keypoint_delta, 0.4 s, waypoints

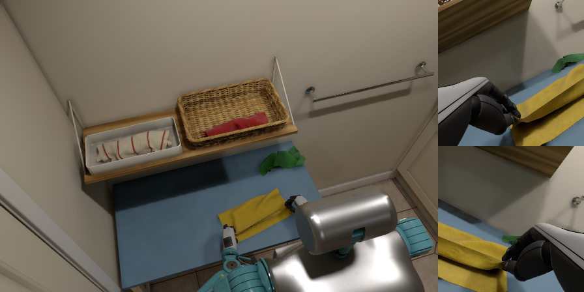R 266 1345 694, -46 82 35, -22 -48 85, 0, tips 15 44 123, 21 55 126, 5 46 121. L 15 1343 573, 16 82 55, 33 48 -81, 0, tips 10 -50 120, 21 -49 123, 1 -55 125. Base. Camera 1386, -3 79 61, 100 3 0

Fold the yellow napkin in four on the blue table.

R510506473495486526497482524t505531482i498474486m500498499 L510509478490486525489482522t509477486i498517491m503512493 B500500500
